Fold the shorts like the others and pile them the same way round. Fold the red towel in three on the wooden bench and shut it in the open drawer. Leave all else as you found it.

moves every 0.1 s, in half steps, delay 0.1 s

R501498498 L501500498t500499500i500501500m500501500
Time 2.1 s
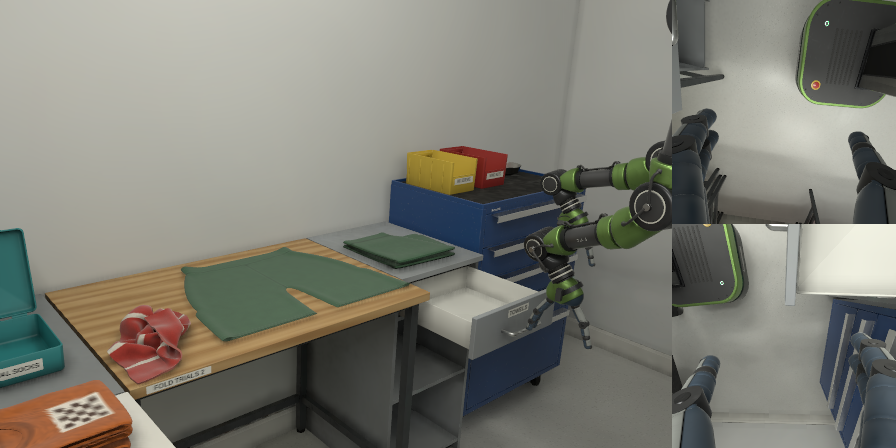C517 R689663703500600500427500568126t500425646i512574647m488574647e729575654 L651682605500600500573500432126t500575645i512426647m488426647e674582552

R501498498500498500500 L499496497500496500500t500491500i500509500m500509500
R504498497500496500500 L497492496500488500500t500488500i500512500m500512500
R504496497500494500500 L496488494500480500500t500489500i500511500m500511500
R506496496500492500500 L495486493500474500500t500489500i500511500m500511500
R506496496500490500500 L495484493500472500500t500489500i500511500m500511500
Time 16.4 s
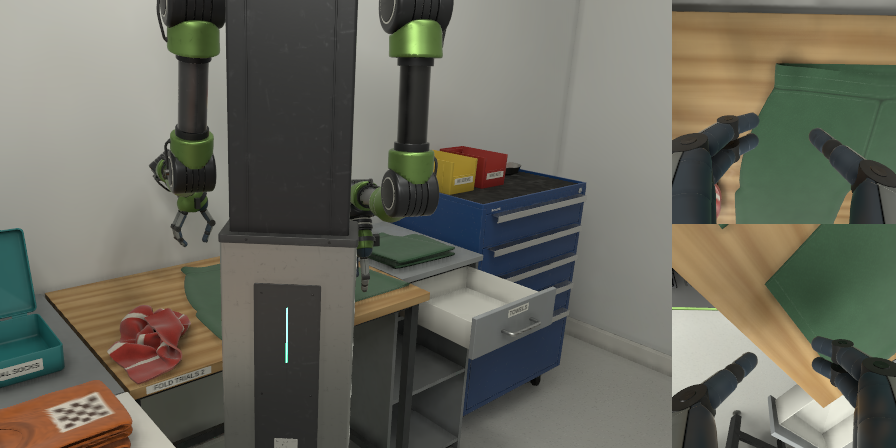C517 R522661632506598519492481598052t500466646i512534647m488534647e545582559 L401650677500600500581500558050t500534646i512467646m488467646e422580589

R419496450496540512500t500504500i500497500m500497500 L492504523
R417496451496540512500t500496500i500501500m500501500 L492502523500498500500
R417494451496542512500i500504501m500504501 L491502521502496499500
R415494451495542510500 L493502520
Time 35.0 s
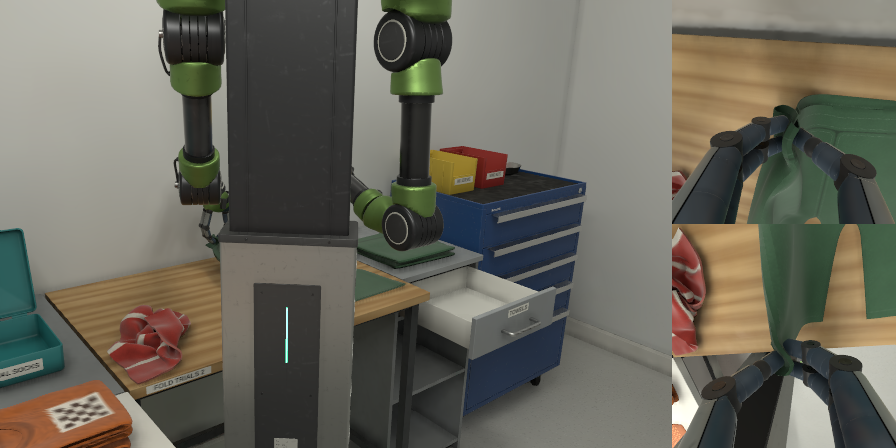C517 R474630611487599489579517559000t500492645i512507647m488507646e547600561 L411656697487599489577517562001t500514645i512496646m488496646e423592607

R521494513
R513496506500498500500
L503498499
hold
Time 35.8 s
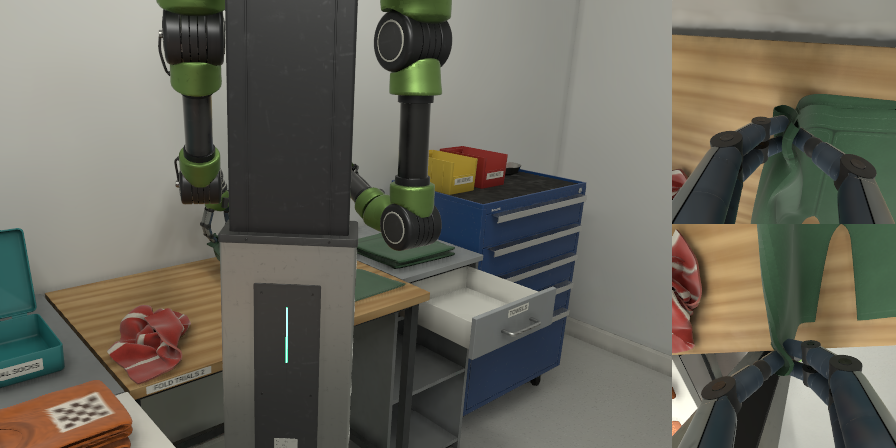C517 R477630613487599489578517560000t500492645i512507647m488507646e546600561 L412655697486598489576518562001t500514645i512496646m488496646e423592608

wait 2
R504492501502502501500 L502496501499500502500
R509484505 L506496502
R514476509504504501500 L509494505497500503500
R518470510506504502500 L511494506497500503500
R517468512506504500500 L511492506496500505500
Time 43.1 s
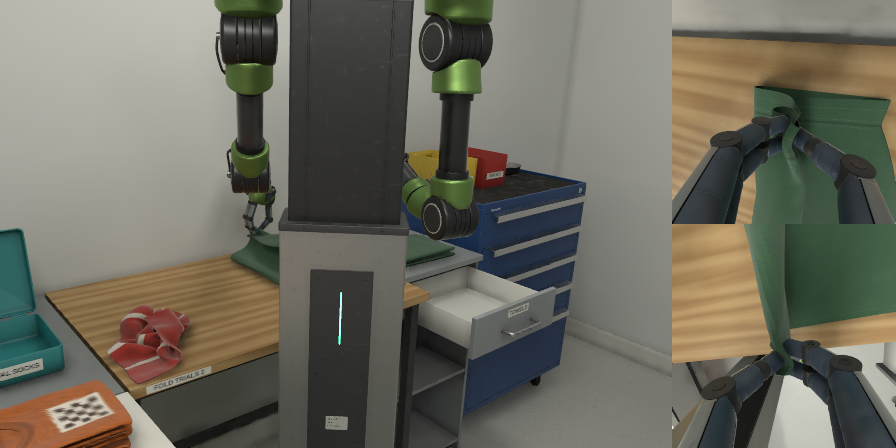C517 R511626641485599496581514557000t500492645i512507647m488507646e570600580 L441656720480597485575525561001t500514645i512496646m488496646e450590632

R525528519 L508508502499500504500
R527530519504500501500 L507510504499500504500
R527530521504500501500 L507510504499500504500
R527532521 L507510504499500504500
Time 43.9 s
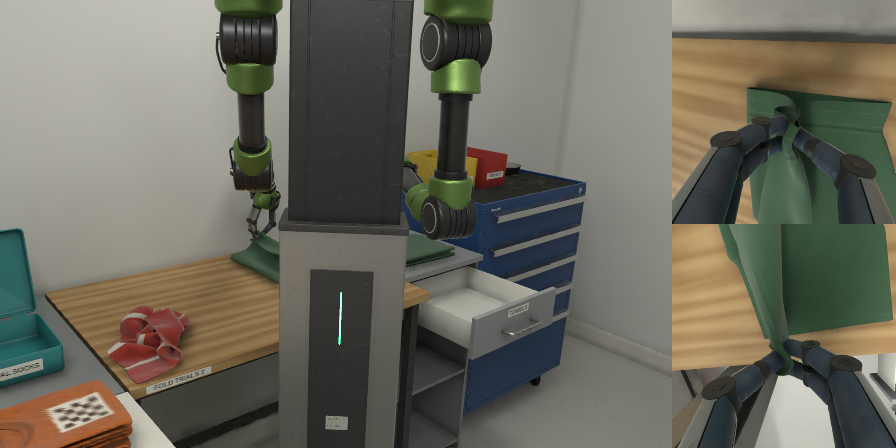C517 R519636649483599497581515557000t500492645i512507647m488507646e569600579 L443660722475596484574529560001t500514644i512496646m488496646e452589635

R529538522499500504500 L507512504501500504500
R527538521 L507512504501500504500
R527540521499500504500 L508512502499500504500
R525542521 L508512502499500504500
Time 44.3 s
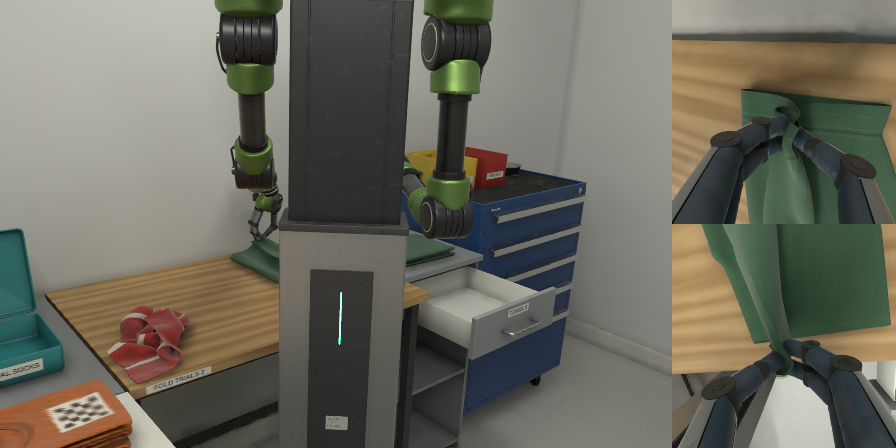C517 R524643653481598496581517557000t500492645i512507647m488507646e568600581 L444662723473595484574531560001t500514644i512496646m488496646e452588636

R525542521499500504500 L505514504
R525542521 L505512504501502504500
R525542521499500504500 L505512504
R525542521 L507512504501502504500
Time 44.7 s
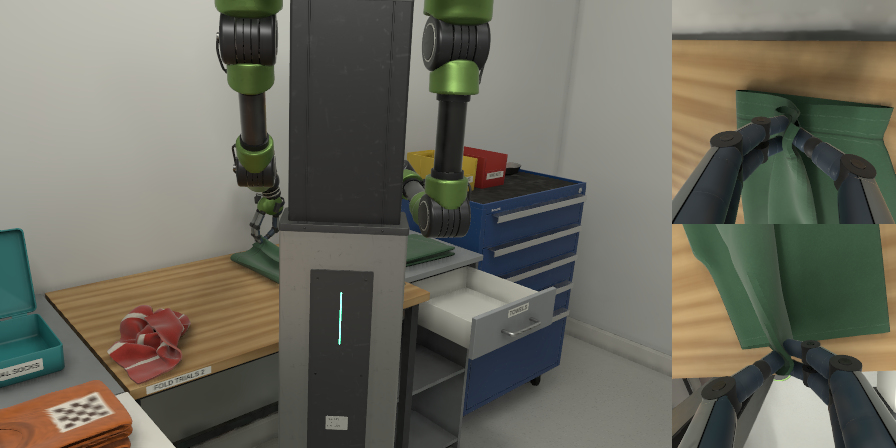C517 R528650657479598495580519557000t500492645i512507647m488507646e567600584 L444664724471594484574533559001t500514644i512496646m488496646e453587638

R525542521499500504500 L507514504
R523540518499502504500 L507514504499500504500
R523540518498502506500 L507514504501500504500
R523538518498500506500 L507512504501500504500
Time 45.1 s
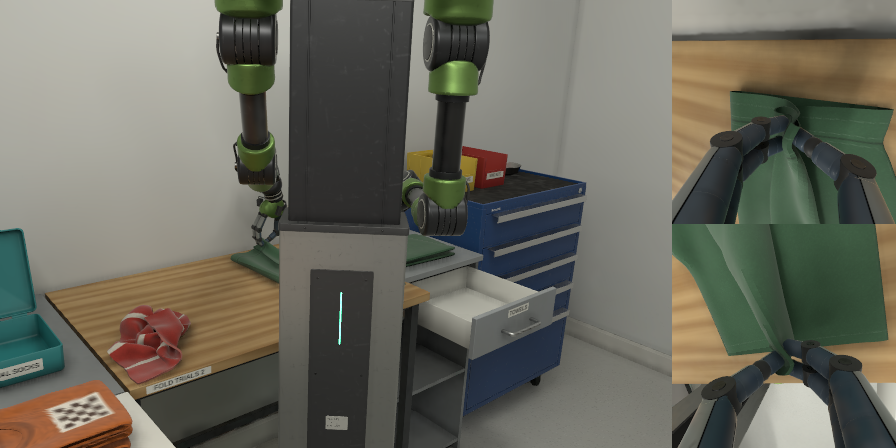C517 R531656660477597495580522556000t500492645i512507647m488507646e566600586 L445667725469594484573534559001t500514644i512496646m488496646e453586640

R522538518496500507500 L506514502501502504500
R522538518496500507500 L506514502
R520536517496500507500 L506514502499502504500
R520536517496500505500 L505512504
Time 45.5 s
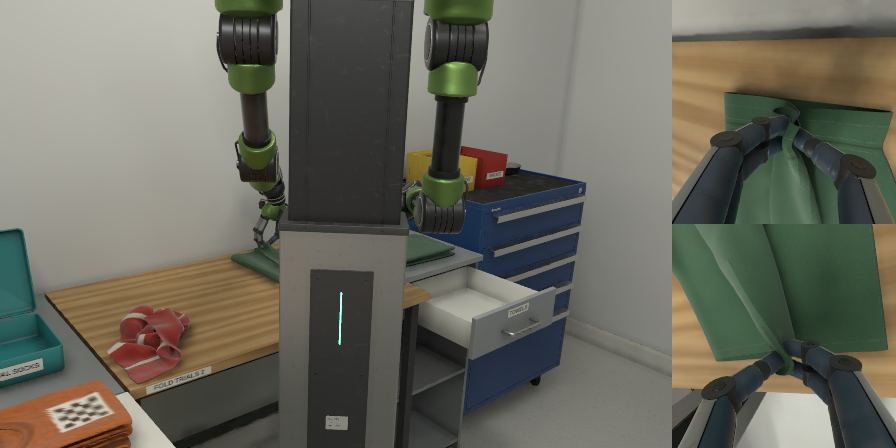C517 R535663663473596492579527555000t500492645i512507647m488507646e566600592 L446669726467593484573536559001t500514644i512496646m488496646e454585642

R518534516496500505500 L505512504501500504500
R518532514496500505500 L506512502501500504500
R517530514494500506500 L506512502
R517528514 L506510502
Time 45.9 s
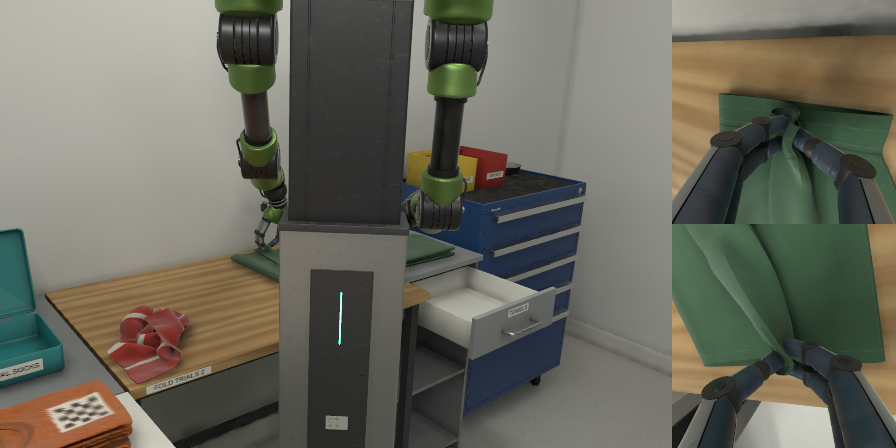C517 R537669666470595489578531555000t500492645i512507647m488507646e567600598 L447672727465592484572538558001t500514644i512496646m488496646e455583644

R515528513496500505500 L506510502499502502500
R513524511496500505500 L506508502
R511518506 L504506501499500502500
R506508502 L501502498501500503500
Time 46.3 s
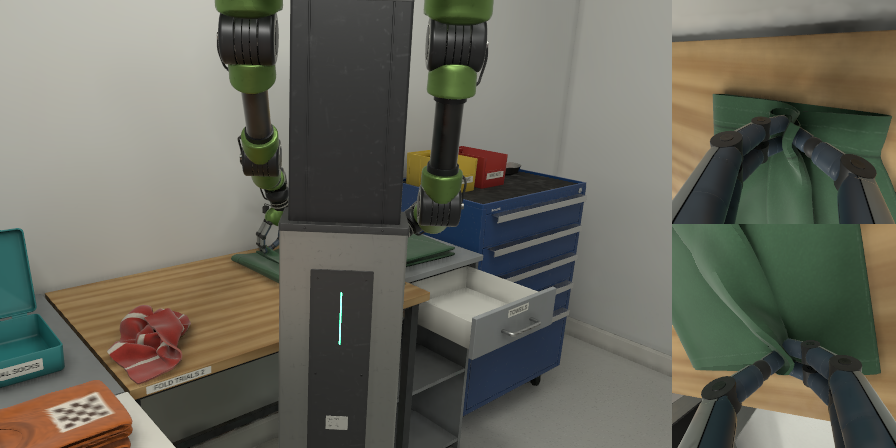C517 R540673668467593487577535554000t500493645i512507647m488507646e567599603 L448673727464592483572539558001t500514644i512496646m488496646e456582646

hold
hold
L499498497500500500500
hold
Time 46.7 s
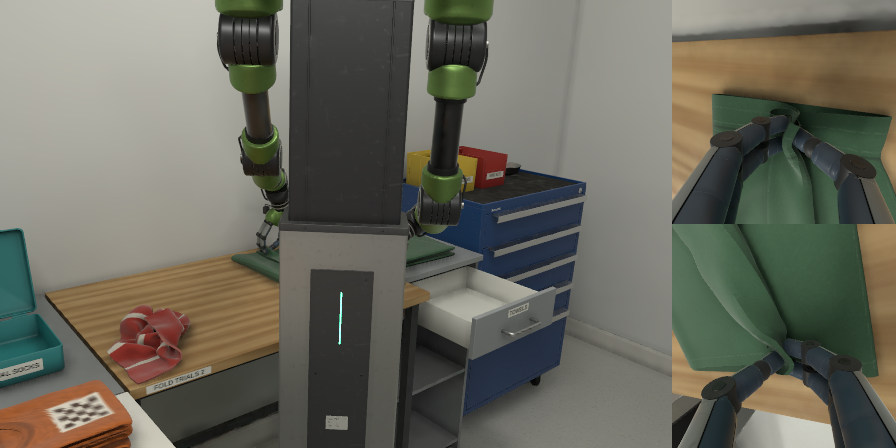C517 R540674668467593487577535554000t500493645i512507647m488507646e567599603 L448674727463592484571539558001t500514644i512496646m488496646e456582646

hold
hold
R500500500504500495500t500518489i500485492m500486493 L501498498502500494500t500480491i500514493m500513493
R502500501506500489500t500505496i500497497m500498498 L502498501506500489500t500492496i500501497m500500497
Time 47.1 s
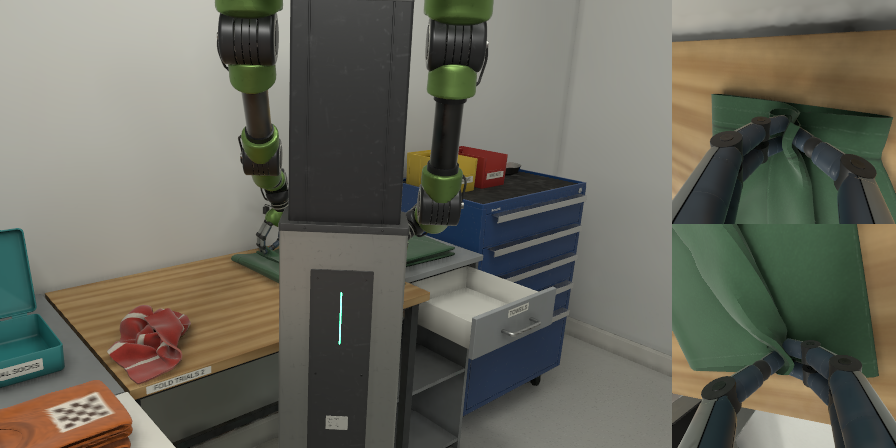C517 R540674668467594487577534554000t500493645i512507647m488507646e567599603 L448674727464592484572539558001t500514644i512496646m488496646e456582646

R502500501508500484500t500488500i500512500m500512500 L502498501509500484500t500506500i500486500m500486500
R502500501508498482500t500483501i500517500m500517501 L502498501511498480500t500512501i500482500m500481501
R502500501511498480500t500482502i500518501m500518501 L502496501512498477500t500514502i500481501m500481502
R501498503511498478500t500490501i500509501m500509501 L502496501513498475500t500508501i500489500m500490501
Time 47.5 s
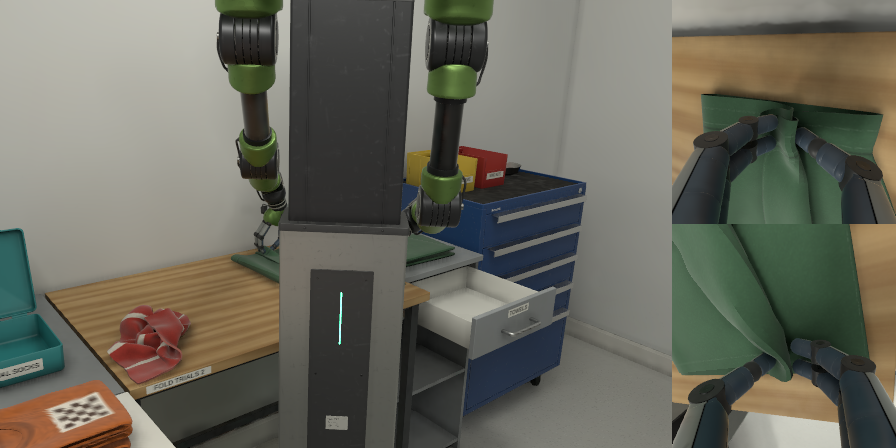C517 R540674669477597491579524556027t500478645i512521646m488521646e567600600 L448674728473596489575528560027t500523645i512480646m488479646e454584643

R503498503512500477500t500497500 L504498501514498475500t500502500i500496500
R504500501513500475500 L505496504514500475500
R504500501514500475500 L506498502515500473500
R504500501514500475500 L506498502517500474500
